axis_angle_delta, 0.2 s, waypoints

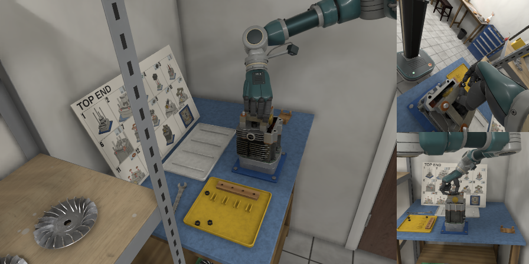R 475 -236 1000, -3 5 -100, -35 94 5, 6, tips 18 32 106, 18 63 108, 6 43 74, -10 40 66, -22 40 59. Base. Camera 308 440 1443, 41 -72 -57, -90 -43 -10

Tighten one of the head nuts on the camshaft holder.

position: -0.2 0.1 0.0; rotation: 0.00 0.00 1.00 29.9; gripper: 0.7; thumb: 0.1 0.0 0.0; index: 0.0 0.0 0.0; middle: 0.0 0.1 0.0; ring: 0.0 0.0 -0.1; little: 0.1 -0.1 0.1
base: 0.0 0.0 0.0
